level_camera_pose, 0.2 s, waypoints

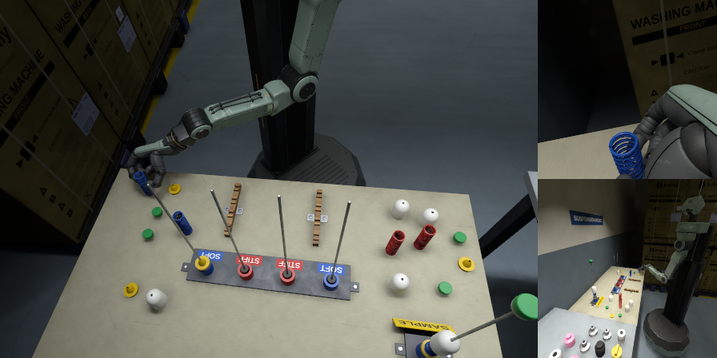R -454 833 559, -34 67 -67, -89 0 45, 14, tips 22 32 128, 23 77 130, 8 53 88, -13 48 78. Base. Camera 888, -7 83 56, 100 8 0
R386708390466567433411500545014t500500500i500500500m500500500r500500500 B500500500

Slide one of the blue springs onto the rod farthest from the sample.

R387706390466567433411500545000t501506498i501494498m500500496r500500496
